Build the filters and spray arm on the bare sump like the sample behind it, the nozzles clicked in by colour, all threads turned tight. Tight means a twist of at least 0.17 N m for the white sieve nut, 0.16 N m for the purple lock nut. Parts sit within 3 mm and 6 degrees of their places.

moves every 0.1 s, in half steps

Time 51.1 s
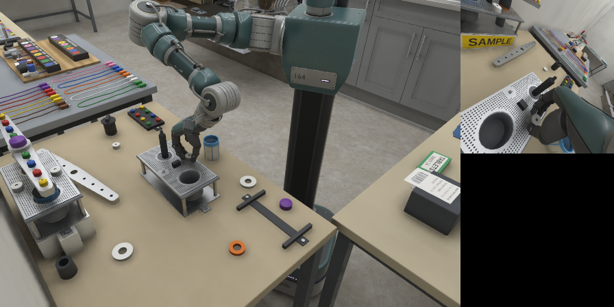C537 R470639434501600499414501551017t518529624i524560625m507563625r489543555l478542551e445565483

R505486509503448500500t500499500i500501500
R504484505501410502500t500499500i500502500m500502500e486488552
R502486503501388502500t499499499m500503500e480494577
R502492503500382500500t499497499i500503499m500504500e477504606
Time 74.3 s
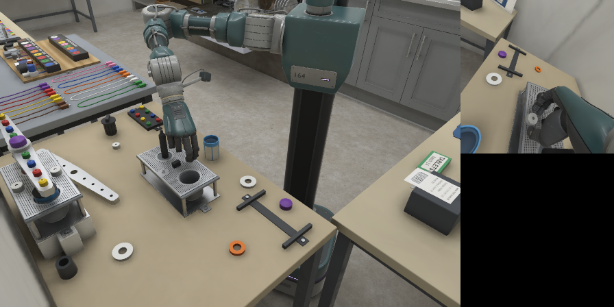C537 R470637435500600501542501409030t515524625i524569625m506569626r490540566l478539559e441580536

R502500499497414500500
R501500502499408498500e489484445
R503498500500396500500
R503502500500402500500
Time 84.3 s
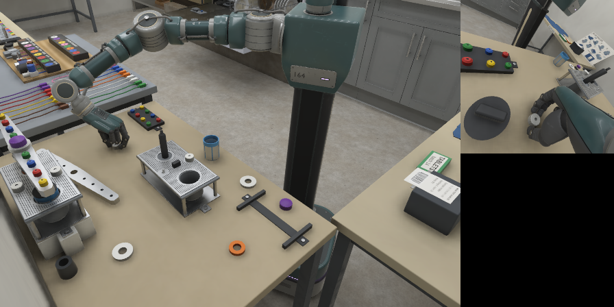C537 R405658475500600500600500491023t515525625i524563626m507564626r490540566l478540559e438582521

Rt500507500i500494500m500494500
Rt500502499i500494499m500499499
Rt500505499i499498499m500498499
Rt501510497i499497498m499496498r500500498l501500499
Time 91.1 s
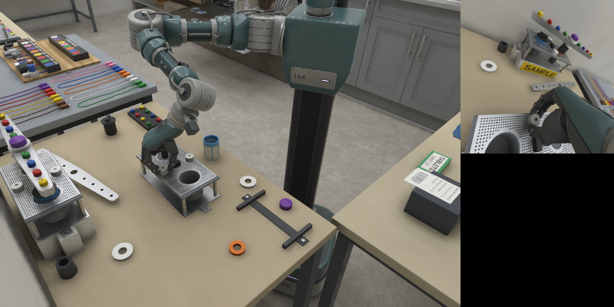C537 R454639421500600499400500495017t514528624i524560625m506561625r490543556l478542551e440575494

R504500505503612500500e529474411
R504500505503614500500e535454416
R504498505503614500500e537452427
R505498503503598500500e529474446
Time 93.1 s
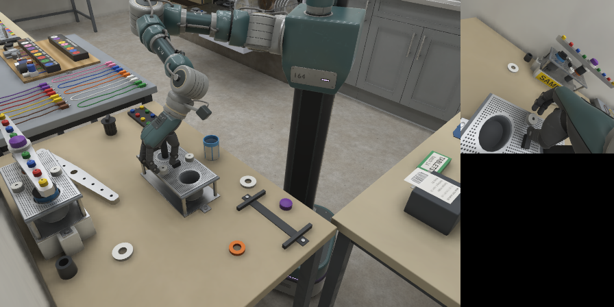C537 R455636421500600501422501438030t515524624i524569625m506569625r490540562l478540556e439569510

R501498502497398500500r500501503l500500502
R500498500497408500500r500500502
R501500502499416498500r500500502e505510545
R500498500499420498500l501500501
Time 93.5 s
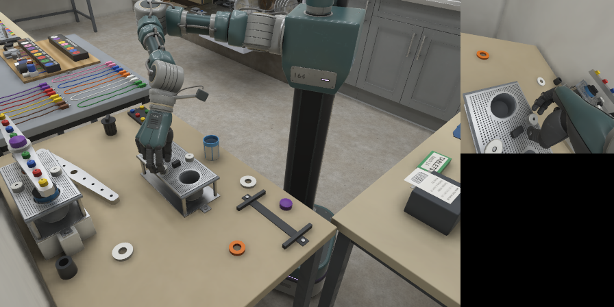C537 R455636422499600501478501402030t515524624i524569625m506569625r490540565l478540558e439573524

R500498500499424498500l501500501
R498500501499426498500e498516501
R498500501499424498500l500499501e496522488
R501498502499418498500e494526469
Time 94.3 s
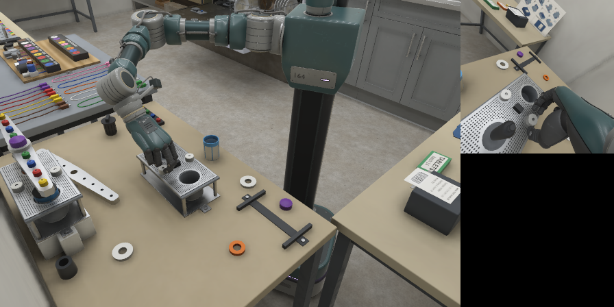C537 R454636421500600501584501446030t515524624i524569625m506569625r490540566l478539560e438579512

R503516500499424498500
R503520500500454500500
R502512503500480500500
hold
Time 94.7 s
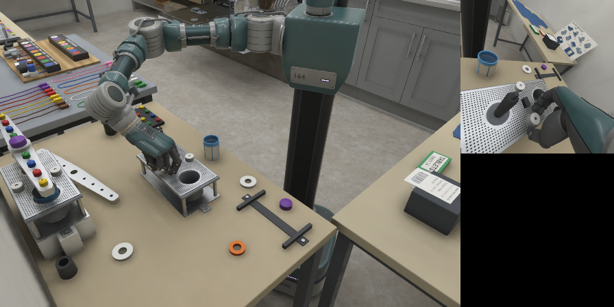C537 R454639421501600500598499481030t515524624i524569625m506569625r490540566l478539560e439581502

hold
hold
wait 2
R500500500
hold
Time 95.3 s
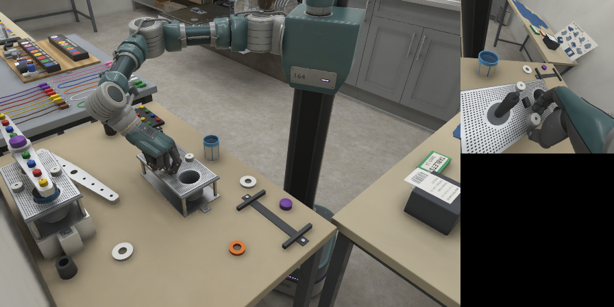C537 R454639421501600500598499481030t515524624i524569625m506569625r490540566l478539560e439581502

hold
hold
R504500502498502501500t500504500i500495500m500496500
R504500502498506501500t500510500
R503498500500510500500i500494500m500496500
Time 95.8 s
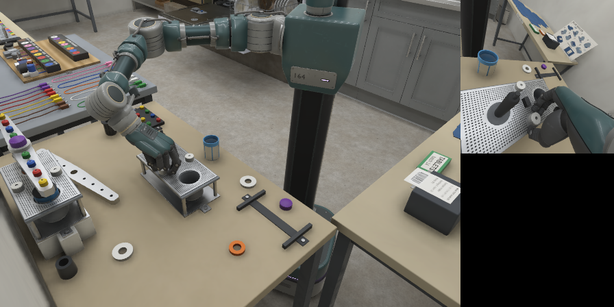C537 R454640421500600500598500479024t515527624i524566626m506566625r490540566l478539560e438581503

R503498500501520502500t500503500i500494500m500496500e500494513
R504500502501552502500t500497500i500499500m500496500
R504500502500586503500t500501499i499498499m500501500
R502500503498600501500t501508498i499497499m500500499l501500499
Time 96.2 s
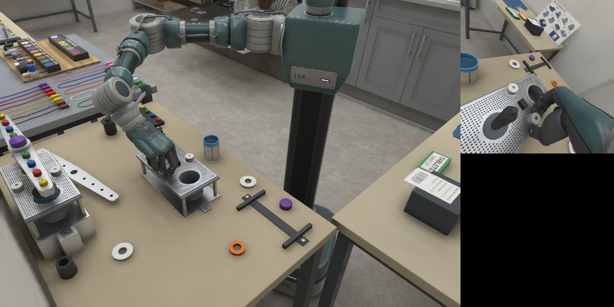C537 R454640421499600501585501447021t515528624i524563626m506564625r490540566l478539560e438580511

R502498503498600501500t501512497i499494498m500497498r500500497l501500497
R503498500500592500500t501512497i499493498m500494498e506492559
R504498499500584500500t501508498m500495498r500500497
R504498499500580500500t501509498m500495498r500500497l501501497
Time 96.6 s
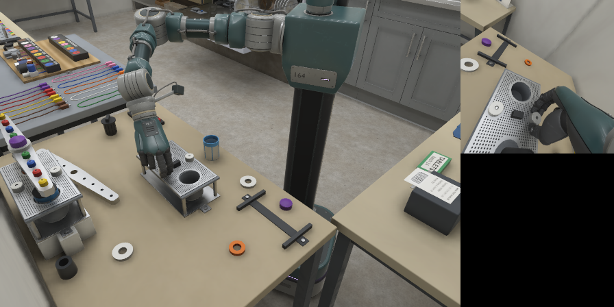C537 R454640421500600501534501406018t514531624i524562625m506564625r490540563l479539557e439579524

R503498500500578500500t502510498
R503498500500578500500r500500497
R503498500500580503500t503512497m500494498r500500497l500500498
R503498500500584503500l500500498
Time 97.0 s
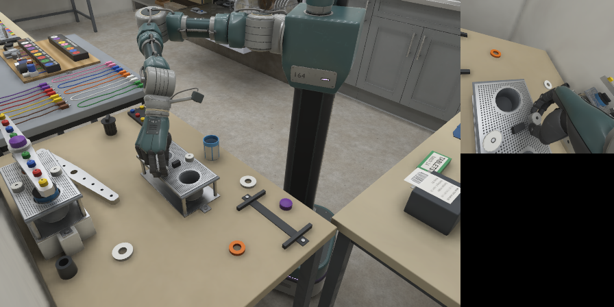C537 R454640421500600501479501402018t514531624i524562625m506565625r490540560l479540554e439580525

R503498500500590503500r500501497l500500498
R503498500500598500500i498493498l500501498e495492435
R502498499500604500500
R502498499501608502500
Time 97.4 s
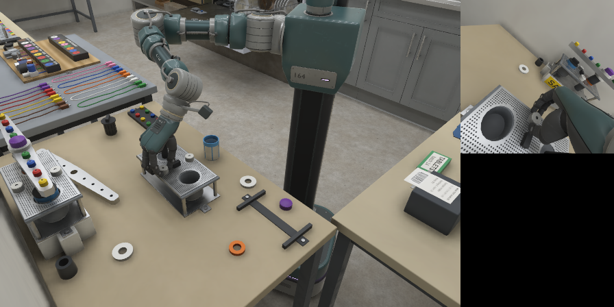C537 R455640421501600500423500437018t515531624i524563625m506564625r490541557l479541552e438578512

R502498499501610502500t501512497r500501499l500501499e511492389
R500498500501610502500
R501496502502610503500
R501498502503610500500i499493498r499501499e526482410
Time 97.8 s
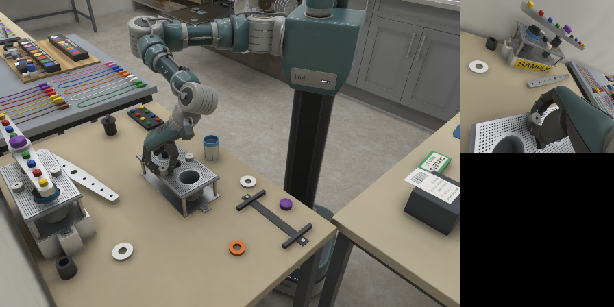C537 R454640421500600500400500509018t515530624i524562625m506564625r490542556l478542551e441578491

R501498502503608500500e532450415
R501498502501608502500e535438426
R501498502500606503500e535446439
R501496502500574503500
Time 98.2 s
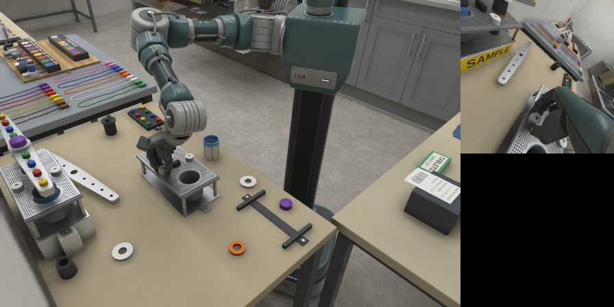C537 R454640421500600500435500576018t515530624i524562625m506564625r490542556l478542551e448568475

R501496502500532500500
hold
R504496502500500500500
hold
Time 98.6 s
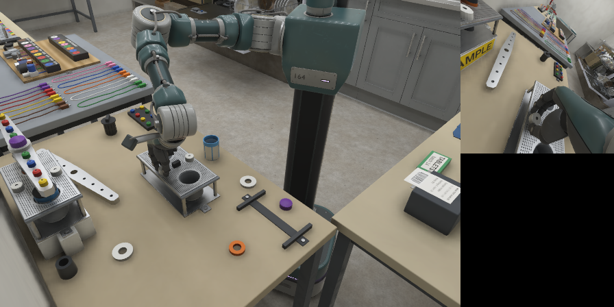C537 R454640421500600500447500585018t514530624i524562625m506564625r490542556l478542551e449567474

Rt502511497i499495499m499496499r500501500
R504492502500490500500t501505499i500498499m500498499e501490502
R502486503500478500500t500499500i500500499m500501500r500499500
R502482503500446500500i500501500r500499500
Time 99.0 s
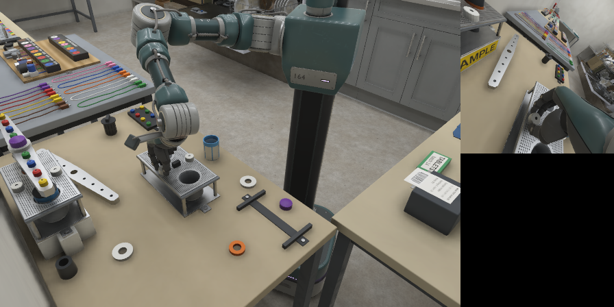C537 R454639421500600500441500580019t515529625i524563625m506564625r490543556l478542551e449565475

R502482503500412500500t499498500i500502500m500502500
R504488502500390500500t500498500i500502500m500503500e481480556
R504494502500386500500t500495500i500505500m500505500e478484569
R503498500499386498500m500503500r500498503l500499501
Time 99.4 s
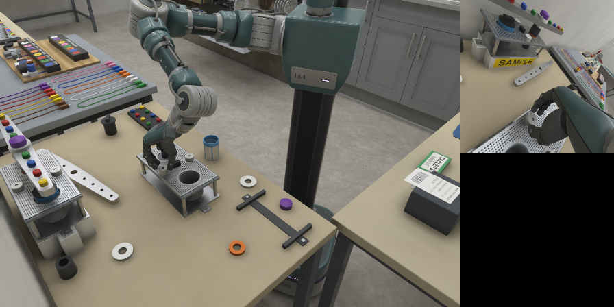C537 R454636421500600500403500522025t515527625i524565625m506568625r490542556l478542551e445561485

R504500502500386497500r500499506l501498505e467528606
R502500503500384500500t500499500r500499505l500498504
R502500503499386498500
R504500502499390498500r500500502l501498503
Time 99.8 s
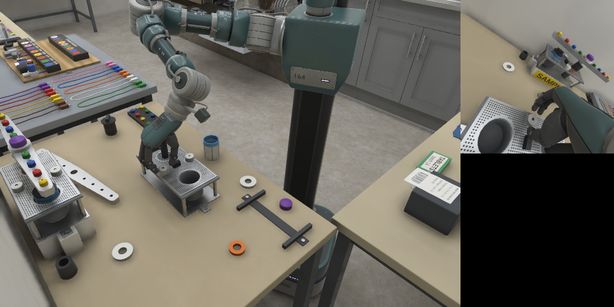C537 R454637421500600501417501444030t515524625i524569625m506569625r490540561l478539555e439568508

R503500500499396498500r500500502l501499503e496530601
R501498502497404500500r500500502
R501498502499414498500r500500502
R500500500499422498500r500500502l500500501
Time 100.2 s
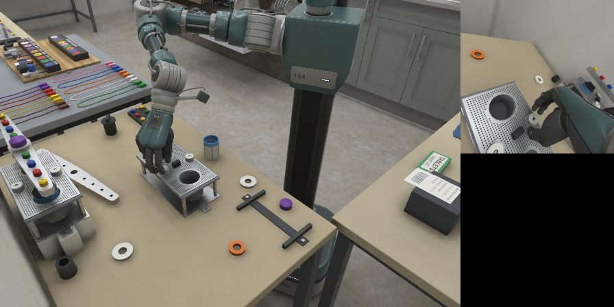C537 R455636422499600501473501404030t515524625i524569625m506569625r490540564l479538558e439573523

R499500498499424498500r500500502l500500501
R498500501499426498500
R498498501499426498500r500500501l500501501e498516497
R501498502499422498500
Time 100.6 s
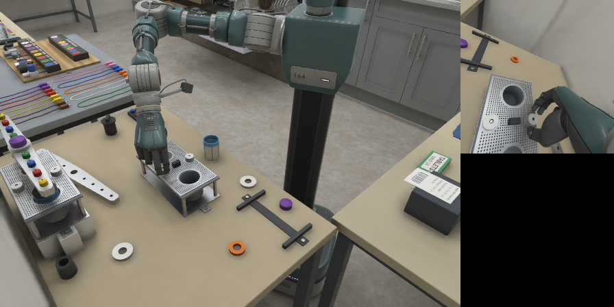C537 R454636421500600500525500403030t515524625i524569625m506569625r490540566l478538559e439575525

R503498500499414498500e493526462
R504496499499408498500
R503500500500398500500
R503500500498394501500
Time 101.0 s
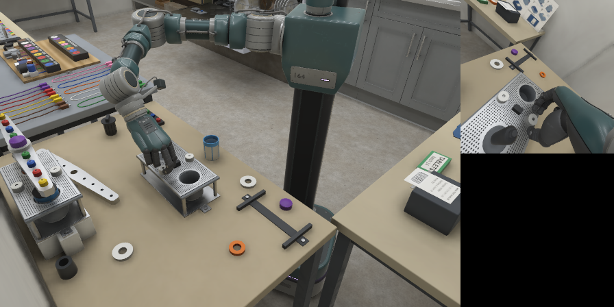C537 R454637421500600500578500438030t515524625i524569625m506569625r490540566l478539559e438579514

R503510500499412498500
R503520500499440498500
R501516502500468500500
R502506503
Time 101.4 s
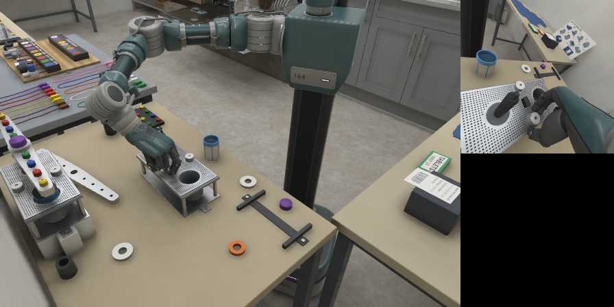C537 R454640421501600500598499480030t515524625i524569625m506569625r490540566l478539559e438581502

hold
hold
R503500500500502500500t500503500i500498500m500498500
R503500500500506500500t500506500i500495500m500496500
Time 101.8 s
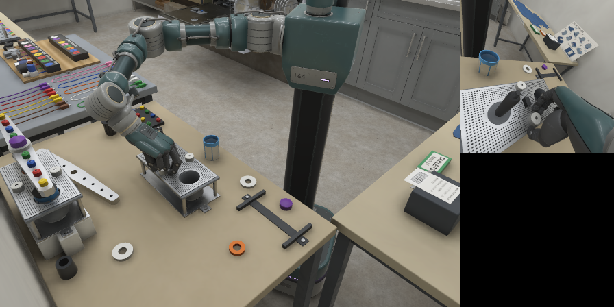C537 R454640421501600500598499481029t515524625i524568625m506569625r490540566l478539559e439581502

R503498500501510502500t500506500m500496500
R503498500501520502500t500506500i500495500m500496500
R504498502500552503500t500505500i500495500m500496500e497494548
R502500503498586501500t500500499i500499500m500496500
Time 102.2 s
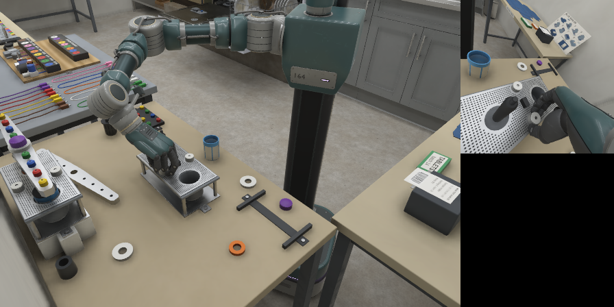C537 R454640421500600501593501463019t514529625i524563626m506564625r490540566l478539559e438580506

R504500505498602501500t501505498i499498499m500500499
R504500502500600500500t503510497i498496498m500497498r500500498l501500498
R503500500500592500500t503515496i498493498m500494497r500500497
R503498500498584501500l501501497e506494543
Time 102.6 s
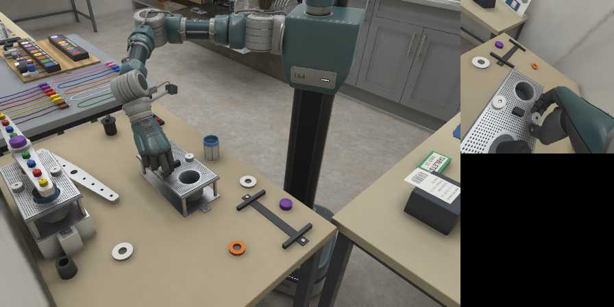C537 R454640421500600501547501412018t514531624i524563625m506564625r490540564l479539558e438580522

R503498500498580501500r500500497
R506500501500578500500r500500497l501500498
R506500501500578500500l500500498
R503498500501580502500r500500497l500500498
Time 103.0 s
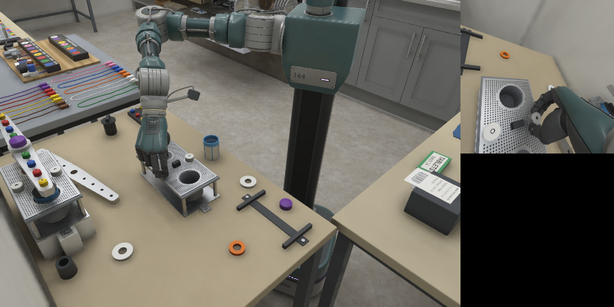C537 R454640421500600500493500400017t514531624i524563625m507564625r490540561l479540555e439579526

R503498500501584502500
R503500500501590502500t503512497r500501497l500501498
R503500500501598502500e495490430
R502500499501604502500
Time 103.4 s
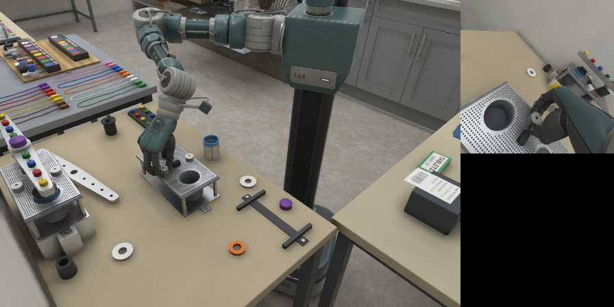C537 R455640421501600500436500423017t514531624i524563626m507564625r490541558l478541553e438578517

R502498499501608502500r500501498l500501498
R502498499501610502500
R502498499504610502500e517496389
R501498502504610502500t502513496r499501499
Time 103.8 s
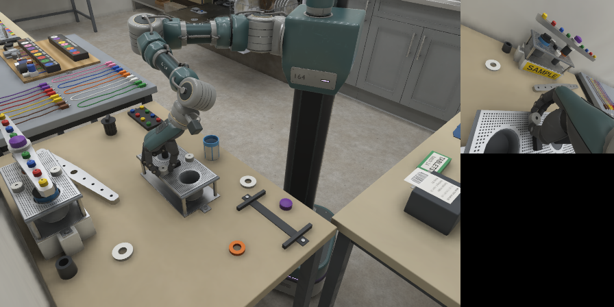C537 R454640421501600499401500489018t515530624i524563625m507564625r490542556l478542551e440577495

R501498502504610502500e528478406
R501500502503610500500e532454415
R501498502503610500500e537438424
R501498502501608502500e535448439
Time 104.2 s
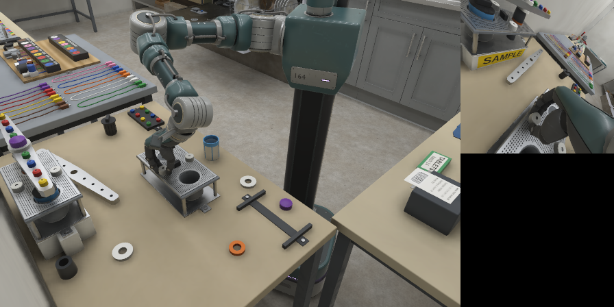C537 R454640421500600500422501562017t514531624i524563625m507564625r490542556l478542551e446570478

R501498502501576502500t503509498i499496499m499496499r500501500e524468463
Rt503510497i499495498
R501496502500506500500t503509498
Ri500495499
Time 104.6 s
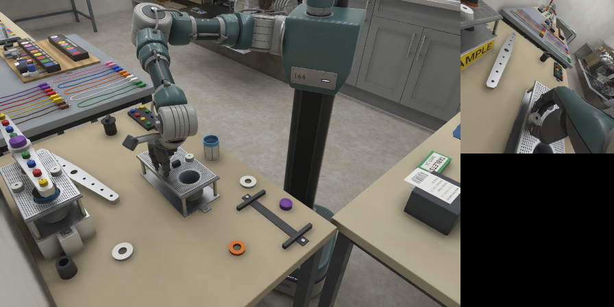C537 R454640421500600500446500584018t515530624i524563625m506564625r490543556l478542551e449566474

Rt502508498i500496499m500497499
R503492500500490500500t501504499i500499499m500499499
R503486500500478500500t500500499i499501500m500501500
R502482503500446500500t500499500i499502500m500501500
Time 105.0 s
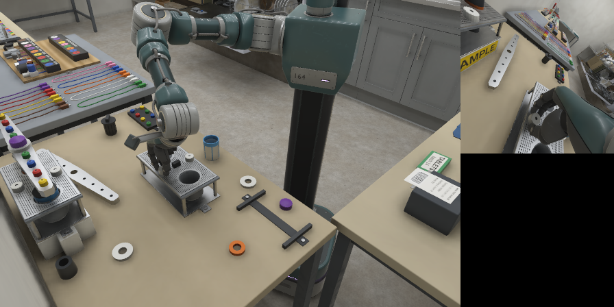C537 R454639421500600500441500581019t515529624i524563625m506564625r490543556l478542551e449565474

R502482503500412500500t500498500i500502500m500502500e489476537
R504488502500390500500t500498500i500503500m500503500e481478556
R504494502499386498500t500496500i500504500m500504500e476490570
R504500502500386497500i500504500r500498503l500499503
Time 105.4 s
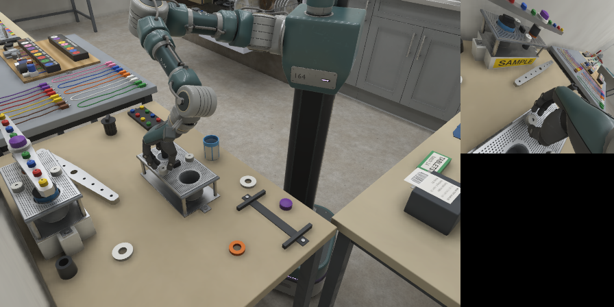C537 R454637421500600500403500523025t515527624i524566625m506567625r490543556l478542551e445561485

R504500502500386500500r500497504e467528603
R504500502500384500500m501501500r500498507l501498506
R504500502499384498500l500499503e476552627
R502498503499390498500r500500504l500500503
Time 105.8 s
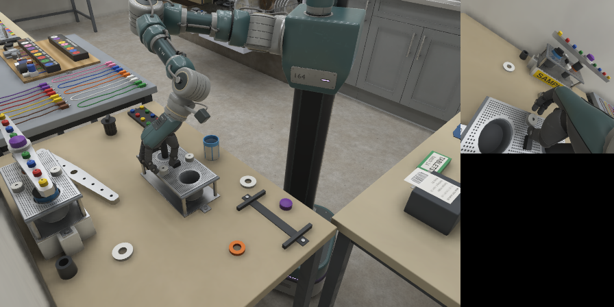C537 R455637421500600501417501444029t515525624i524569625m506569625r490540562l478540556e439568507

R501498502499396498500l500500502
R503498500499404498500r500500502
R500500500498412497500r500500502
R500500500498420497500l501500501
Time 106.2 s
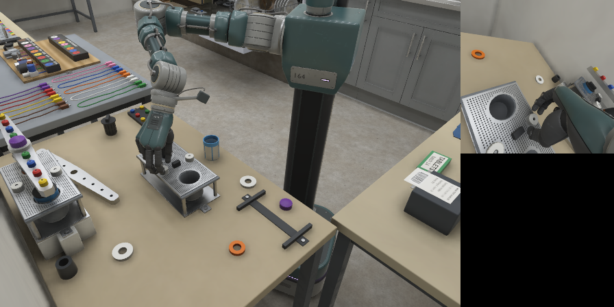C537 R455637421499600501473501404030t515524624i524569625m507569625r490540565l478540558e439574523

R500498500499422498500
R500498500499424498500
R500498500499424498500l500499501
R500498500499420498500e495516478
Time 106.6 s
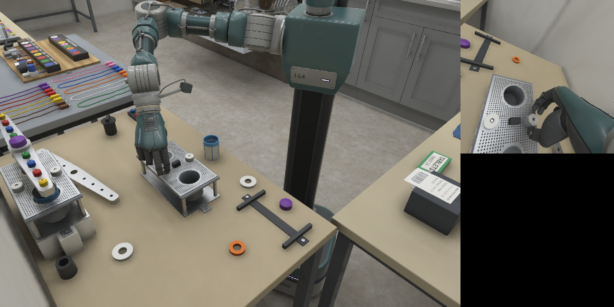C537 R454637421500600501527501404030t515524624i524569625m507569625r490540566l479540559e439575524

R501498502497412500500e493530462
R503500500499406498500
R503500500500396500500
R503500498500394500500
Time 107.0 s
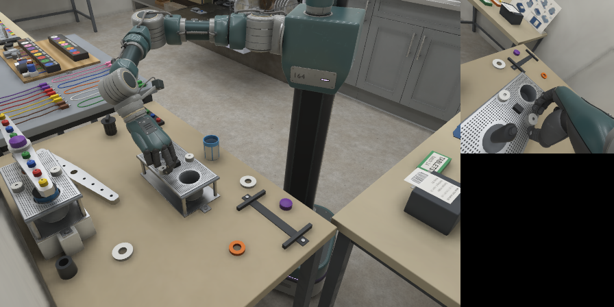C537 R454637421500600500581500441030t515524624i524569625m507569625r490540566l478539560e438580513

R503510500499416498500
R504520502499446498500
R502516503500474500500
hold
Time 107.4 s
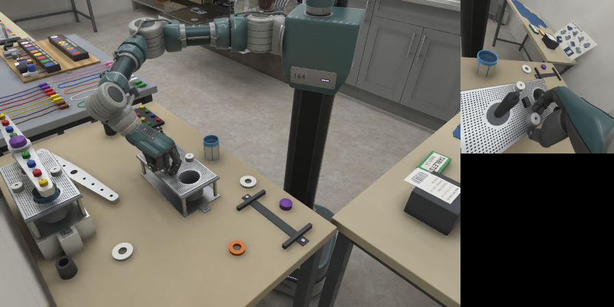C537 R454640421501600500598499481030t515524624i524569625m507569625r490540566l478539560e438582502

hold
Rt500501500
R501500502500502503500t500505500i500496500m500495500
R501500502500506503500
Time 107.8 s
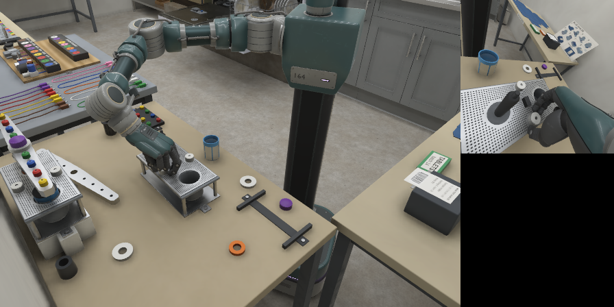C537 R454640421500600500598500480025t515527624i524567625m507567625r490540566l478539560e439582502

R501498502500510500500t500505500i500496500m500495500
R503498500500520500500t500504500i500496500m500495500
R504500502500552500500t500504500i500496500m500498500
R502500503501586502500t501500500i500498500
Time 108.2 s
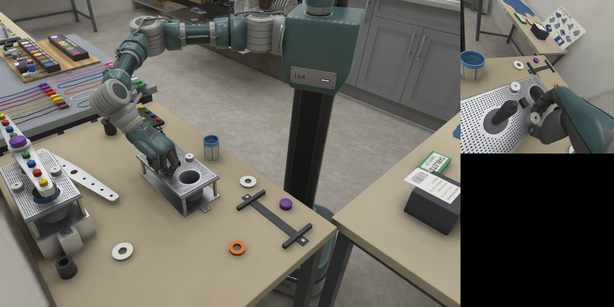C537 R454640421500600500589500455019t513529625i524564626m507564626r490540566l478539560e438582507

R504500505500602500500t502506498m500499499l501500499
R504500502498600501500t503510497i499497499m499495498r500500497l501501498
R503500500498592501500t502514496i499495498m499493497l501501497
R504500499498584501500t502512497r500500497
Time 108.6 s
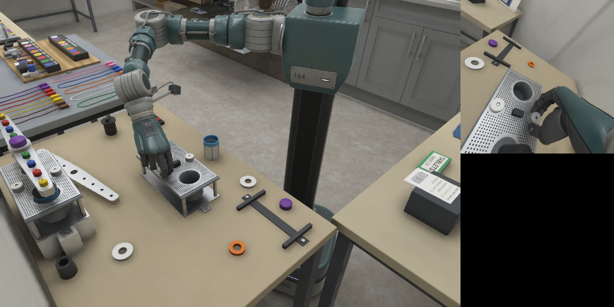C537 R454640421500600500541500409018t515531624i524563625m506564625r490540564l479540557e438581522

R504498499500580500500i499494498m500492497r500500497l501500498
R504500502500578500500t501512497m500493498r500500497l500500498
R504500502501578502500i499495499l500500498
R504500502501580502500r500500497l500500498e500492487
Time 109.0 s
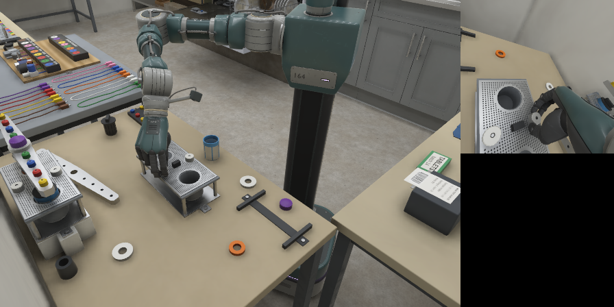C537 R454640421500600500487500401018t514531624i524563625m506564625r490540561l479540555e439581526

R503500500501586502500
R503500500501594502500r500501497l500501498
R503500500501600502500
R503500500501606502500
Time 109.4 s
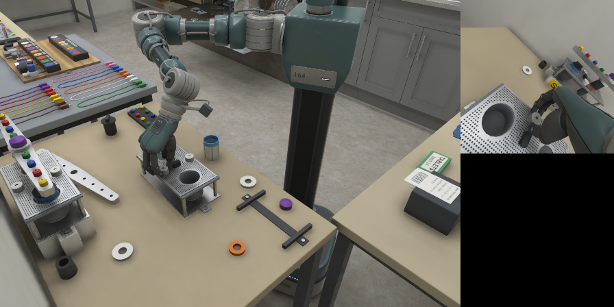C537 R454640421500600500435500424018t514531624i524563625m506564625r490541558l478541553e438580516

R503500500501610502500r500501498l500501498e503496398
R502500499501610502500e511488389
R500498500504610502500
R501500502504610502500r500502499e521492401
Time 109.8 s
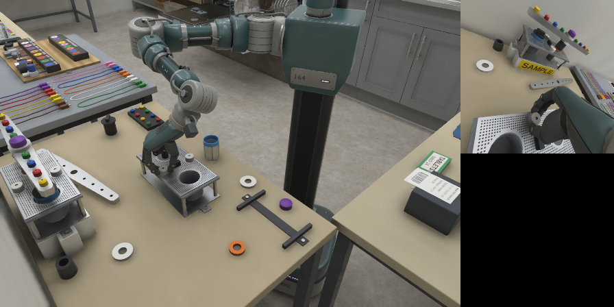C537 R454640421500600499400500501018t514530624i524563625m506564625r490542556l478542551e440579495

R503500500503610500500e528470406
R501500502503610500500e532448415
R501500502503610500500e537438424
R501498502503606500500e535446439
